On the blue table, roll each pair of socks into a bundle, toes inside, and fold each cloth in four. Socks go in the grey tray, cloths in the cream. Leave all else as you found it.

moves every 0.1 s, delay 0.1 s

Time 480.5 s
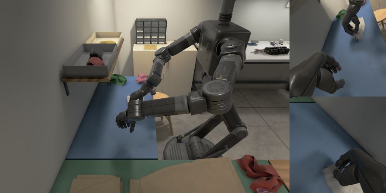C534 R486675476498600500401498488001t517543622i521559625m504558624r487555622l473557610e532616556 L480658416498600504551505414025t515473624i521434626m504433625r487433622l473431609e563589382

hold
R501498500500500500500
hold
hold
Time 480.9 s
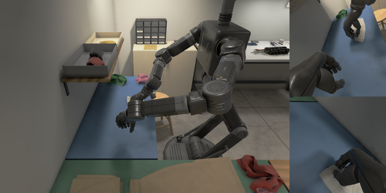C534 R486678474498600500401498488001t517543622i521559625m504558624r487555622l473557610e532617553 L480658416498600504551505414025t515473624i521434626m504433625r487433622l473431609e563589382

R501499501
hold
hold
R500499502
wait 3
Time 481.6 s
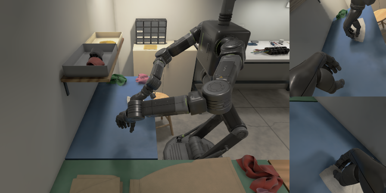C534 R486678474499600500401499488001t517543622i521559625m504558624r487555622l473557610e532617553 L480658416498600504551505414025t515473624i521434626m504433625r487433622l473431609e563589382

R501503499
R501507498
R502508498
R501507499
R501504500
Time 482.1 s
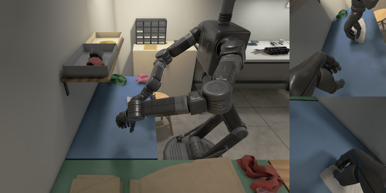C534 R486680473499600500401499488001t517543622i521559625m504558624r487555622l473557610e533618552 L480658416498600504551505414025t515473624i521434626m504433625r487433622l473431609e563589382

R501501500t500506498
Rt499502500i500495499m500499500r500501500l500501500
R500500501t499494502i500499500m500502501r500505500l500505500
Rt499489502i500502500m500504500r500507500l500506500
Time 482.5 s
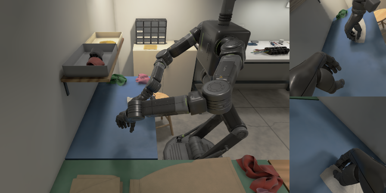C534 R486682473499600500401499488001t516543622i521559625m504559625r487556622l473557610e534618551 L480658416498600504551505414025t515473624i521434626m504433625r487433622l473431609e563589382

Rt499488502i500503500m500504500l500506500
Rt499490502i500503500m500502500
Rt499493501i500503500m500502500r500503500l500504500
Rt500496500i500503500m500503500r500503500l500504500
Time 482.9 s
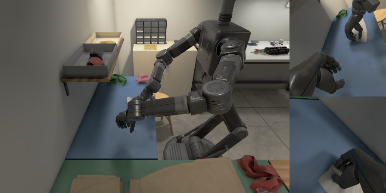C534 R486682473499600500401499488015t515532624i521562625m504562625r487562622l473564610e534618551 L480658416498600504551505414025t515473624i521434626m504433625r487433622l473431609e563589382

Rt500499500
R500499501
Rt500498500i500503500m500503500r500503500l500503500
hold
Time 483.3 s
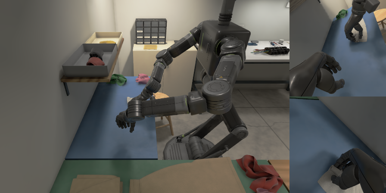C534 R486682473499600500401499488021t515528624i521565625m504565625r487565622l473567610e534618551 L480658416498600504551505414025t515473624i521434626m504433625r487433622l473431609e563589382

hold
hold
Rt500497500i500503500m500503500r500503500l500503500
hold
R500499501
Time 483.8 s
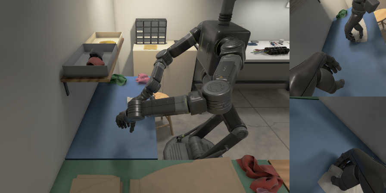C534 R486682473499600500401499488027t515526624i521568625m504568625r487568622l473570610e534618551 L480658416498600504551505414025t515473624i521434626m504433625r487433622l473431609e563589382

hold
Rt500497500i500503500m500503500r500503500l500503500
hold
Ri500502500
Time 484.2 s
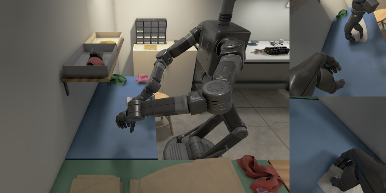C534 R486682473499600500401499488033t515523624i521571625m504571625r487571622l473574610e534618551 L480658416498600504551505414025t515473624i521434626m504433625r487433622l473431609e563589382

hold
Rt500497500i500503500m500502500r500503500l500502500
hold
Ri500502500m500502500
R500499500
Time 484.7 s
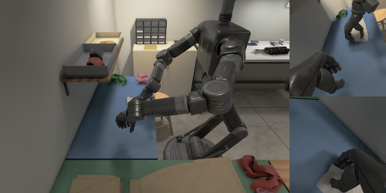C534 R486682473499600500401499488040t515519624i521575625m504574625r487575622l473577610e534618551 L480658416498600504551505414025t515473624i521434626m504433625r487433622l473431609e563589382

Rt500497500i500502500m500503500r500502500l500503500
Rr500503500
Ri500502500
hold
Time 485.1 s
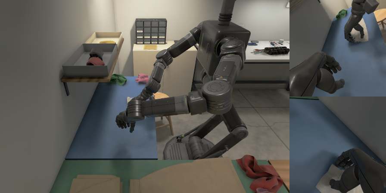C534 R485682472499600500401499488045t514517624i521577625m504577625r487578622l472579610e534618551 L480658416498600504551505414025t515473624i521434626m504433625r487433622l473431609e563589382

Rt501497500i500503500m500502500r500502500l500503500
Ri500503500m500503500r500503500
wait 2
Rt500497500i500502500m500502500r500502500l500502499
R500499501t500497500i500503500m500503500r501502500l500503500
Rl500503500
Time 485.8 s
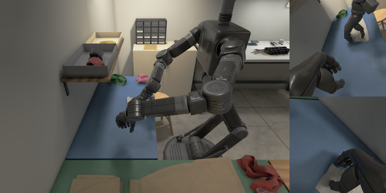C534 R485682472499600500401499488052t515514624i521580625m504581625r487581622l472583610e534618551 L480658416498600504551505414025t515473624i521434626m504433625r487433622l473431609e563589382

hold
R501498501t500501500i500499500m500499500r500499500l500499500
R501493503t500501500
R501487504t500502500i500498500m500498500r500498500
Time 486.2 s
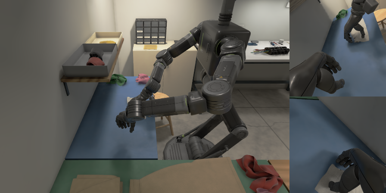C534 R485682472499600500401499488056t515512624i521583625m504583625r488583622l472585610e534618551 L480658416498600504551505414025t515473624i521434626m504433625r487433622l473431609e563589382

R500484504t500505500i500498500m500499500r500495500l500494500
R500484506t500502500i500498500m500498500r500498500l500499500
R500487520t500502500m500499500r500495500l500495500
R499490533t500506500i500496500m500498500r500498500l500498500e494495532
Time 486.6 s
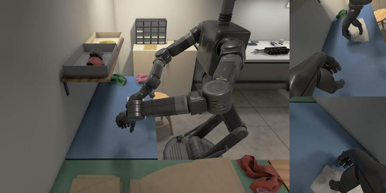C534 R485676475498600500401498488050t515515624i521580625m504581625r488579622l472581610e532616554 L480658416498600504551505414025t515473624i521434626m504433625r487433622l473431609e563589382

R498492542500501500500t500502500i500497500m500496500e495495539
R499492542t500504500m500499500r500498499l500498500e498496538
R499492541t499500500i500498500m500499500l500499500e501496538
R499492540t500499500i500499500m500499500r500497500l500497500e502494537
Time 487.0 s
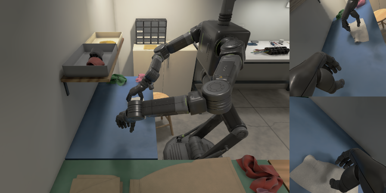C534 R484673490498600500401498489044t515518624i521577625m504578625r488576622l472579610e531615570 L480658416498600504551505414025t515473624i521434626m504433625r487433622l473431609e563589382

R499492540t500503500i500497500e504494536
R499492538t500501500l500499500e505493533
R499495524i500499500l500499500
R500498509t500506499i500497499m500498500
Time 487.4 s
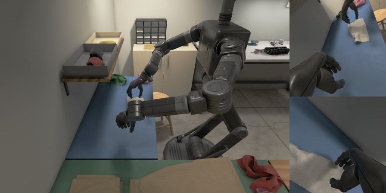C534 R483670508498600500401498489040t515520624i521574625m504577625r488574622l472576610e532612586 L480658416498600504551505414025t515473624i521434626m504433625r487433622l473431609e563589382

Rt500501500i500499500
Rt500501500i500499500m500500501
R500500502500501500500t500497500m500498500
R498506509t500498500m500498500
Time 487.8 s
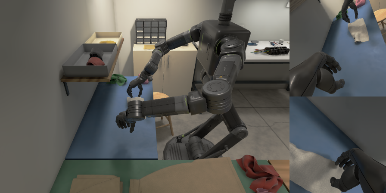C534 R483670509498600500401498489037t515522624i521573625m504576625r488574622l472576610e533612587 L480658416498600504551505414025t515473624i521434626m504433625r487433622l473431609e563589382

R496513517500501500500i500501500r500501500l500501500
R495516521500501501500
R496517520
R498518513499501501500
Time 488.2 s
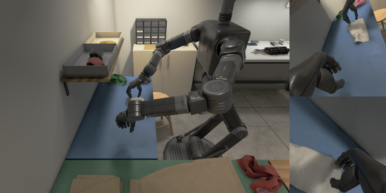C534 R481675515498600500400498490038t515520624i521574625m504574625r488574622l472576610e535613591 L480658416498600504551505414025t515473624i521434626m504433625r487433622l473431609e563589382

R500517504
R501512500
R500506500
R501503501
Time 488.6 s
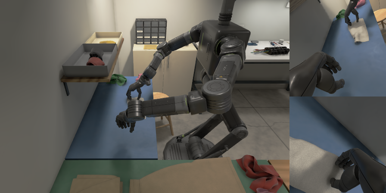C534 R480682517497600500400497491038t515520624i521574625m504574625r488574622l472576610e537616592 L480658416498600504551505414025t515473624i521434626m504433625r487433622l473431609e563589382

R501502501
R501502501
Rt500502500i500498500m500498500r500498500l500498500
R502502501t500504500m500499500r500494500l500494500
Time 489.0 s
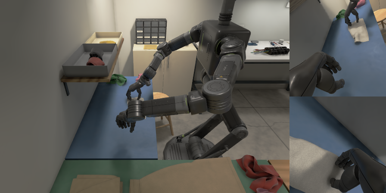C534 R480682517497600499400497491038t515520624i521574625m504574625r488574622l472576610e537617591 L480658416498600504551505414025t515473624i521434626m504433625r487433622l473431609e563589382

R503502502t501510499i500495500m500498500
R504502502t501514498i500493499m500497499
R504502502t501513498i500493499m500496499r500497500l501497500e498499500
Rt501510498i500494499m500495499r500497500l501497500
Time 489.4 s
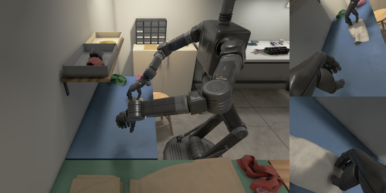C534 R481683517497600499400497491024t515530623i521568625m504571625r488569622l472571610e538617592 L480658416498600504551505414025t515473624i521434626m504433625r487433622l473431609e563589383

R503501501t501506499i500496499m500495500r500496500l500496500
R504500501t500504499i500496499m500496500r500496500l500496500
R505500501t500504499i500497499m500496500r500496500l500496500
R504500502i500497500
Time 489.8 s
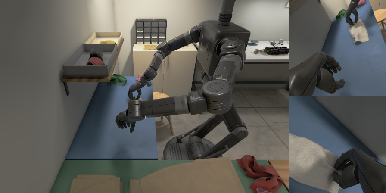C534 R482683517497600499400497491011t516538621i521562624m504566624r488564622l472566610e537617592 L480658416498600504551505414025t515473624i521434626m504433625r487433622l473431609e563589382

R503500502m500497500r500498500l500498500
R503500502t500503500i500498500r500498500l500498500
R504500501i500497500m500497500
R504500501t500503500r500498500l500498500
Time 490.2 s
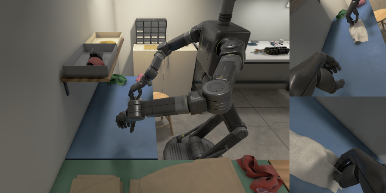C534 R483683518497600499400497491007t516540621i521560624m504564624r488561622l472563610e538617593 L480658416498600504551505414025t515473624i521434626m504433625r487433622l473431609e563589382

Rt500504499i500497500m500496500r500498500l500498500
R503501502i500497499r500497500l500497500
R504501502t500505498i500496499m500496499
R504501502m500496499
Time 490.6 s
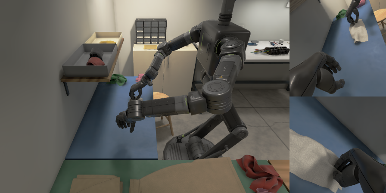C534 R484683518497600499400497491005t516540622i521559624m504562625r488558622l472560610e538617593 L480658416498600504551505414025t515473624i521434626m504433625r487433622l473431609e563589382

R504501502t500505499
R504501501
R504501501m500496499r500499500l500499500
Rt500505498i499496499m501495499r500498500
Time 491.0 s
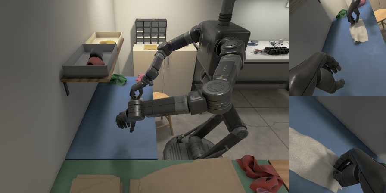C534 R485683518497600499400497491004t516541622i521558624m504562625r488558622l472559610e538617593 L480658416498600504551505414025t515473624i521434626m504433625r487433622l473431609e563589382

hold
Rt500506498l500499500
Ri500495499
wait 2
R502500501m500495499r500499500l500499500
R502498501
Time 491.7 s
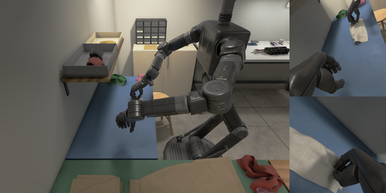C534 R485683518497600499400497491003t516541622i521558625m505561625r488556622l472558610e538617594 L480658416498600504551505414025t515473624i521434626m504433625r487433622l473431609e563589382

R501497501t501507498i500495498
R501495501
R501489499r500499500l500499500
R501483498t501508497m500496498
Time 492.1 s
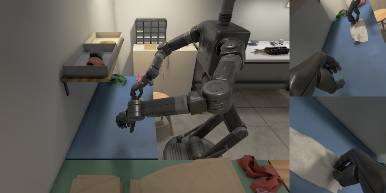C534 R485682518497600500400497491002t516541622i521557625m504559625r488555622l472557610e538617594 L480658416498600504551505414025t515473624i521434626m504433625r487433622l473431609e563589382

R501480497
R501481498
R501488499i500495499
R501495500
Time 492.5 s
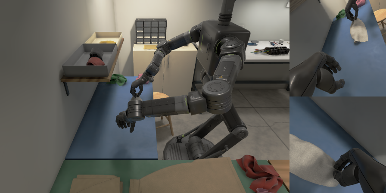C534 R485674517497600500400497491002t516541622i521557624m504559625r488554622l472556610e537614594 L480658416498600504551505414025t515473624i521434626m504433625r487433622l473431609e563589382

hold
Ri499494498
Rr500499500
R501497500l500499500
R501483496e494491497
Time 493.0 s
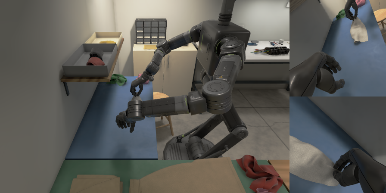C534 R485673516497600500400497491002t516541622i521557625m504559625r488554622l472556610e537614594 L480658416498600504551505414025t515473624i521434626m504433625r487433622l473431609e563589382

R502468492500500501500e490486495
R502461489500500502500m500496499e489485494
R503461489500500502500e490486493
R502460490e490485492
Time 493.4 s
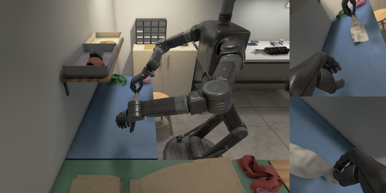C534 R486663513496600499400496491002t516541622i521557625m504558625r488553622l472555610e533609593 L480658416498600504551505414025t515473624i521434626m504433625r487433622l473431609e563589382

R502460490500500501500e490485491
R503464491500500501500e491486491
R503467492500500502500t501509497e491485491
R502468492
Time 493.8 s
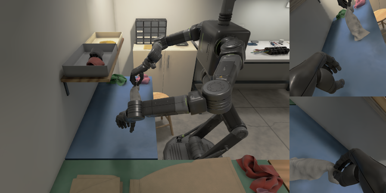C534 R486646508494600500401494491002t516541622i521557625m504558625r488553622l472555610e529603590 L480658416498600504551505414025t515473624i521434626m504433625r487433622l473431609e563589382

R502467492500500501500i500494498
R502467493500500501500
R503467492m500496498
R503468492500500501500
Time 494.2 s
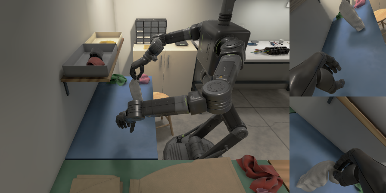C534 R487632505492600500401492491002t516541622i521557625m504558625r488553622l472555610e526597586 L480658416498600504551505414025t515473624i521434626m504433625r487433622l473431609e563589382

R502470493499500502500
R502481497
hold
R501499501
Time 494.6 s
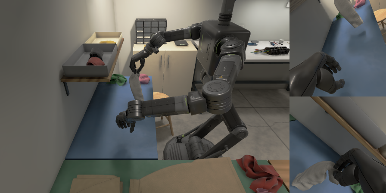C534 R487621501490600499401490491001t516541622i521557625m504558625r488553622l472555610e524592582 L480658416498600504551505414025t515473624i521434626m504433625r487433622l473431609e563589382

hold
hold
hold
hold
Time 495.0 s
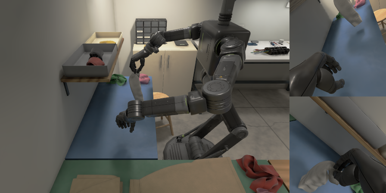C534 R487621502490600499401490491001t516541622i521557625m504558625r488553622l472555610e524592582 L480658416498600504551505414025t515473624i521434626m504433625r487433622l473431609e563589382

hold
hold
hold
hold
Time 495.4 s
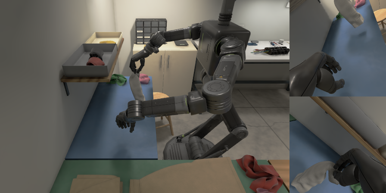C534 R487621501490600499401490491001t516541622i521557625m504558625r488553622l472555610e524592582 L480658416498600504551505414025t515473624i521434626m504433625r487433622l473431609e563589382

hold
hold
hold
hold
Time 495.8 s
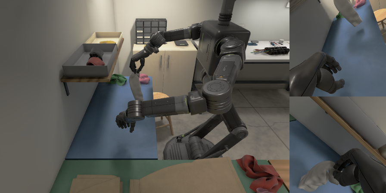C534 R487621501490600499401490491001t516541622i521557625m504558625r488553622l472555610e524592582 L480658416498600504551505414025t515473624i521434626m504433625r487433622l473431609e563589382

hold
hold
hold
hold
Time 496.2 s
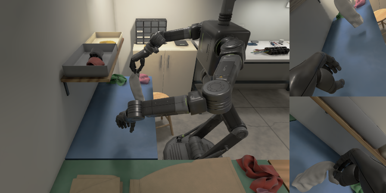C534 R487621501490600499401490491001t516541622i521557625m504558625r488553622l472555610e524592582 L480658416498600504551505414025t515473624i521434626m504433625r487433622l473431609e563589382

hold
hold
hold
hold
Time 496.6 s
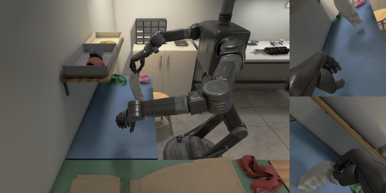C534 R487621501490600499401490491001t516541622i521557625m504558625r488553622l472555610e524592582 L480658416498600504551505414025t515473624i521434626m504433625r487433622l473431609e563589382

hold
hold
hold
hold
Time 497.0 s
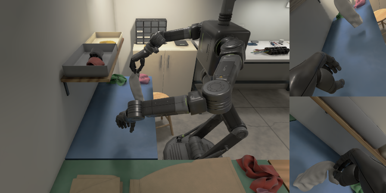C534 R487621501490600499401490491001t516541622i521557625m504558625r488553622l472555610e524592582 L480658416498600504551505414025t515473624i521434626m504433625r487433622l473431609e563589382

hold
hold
hold
hold
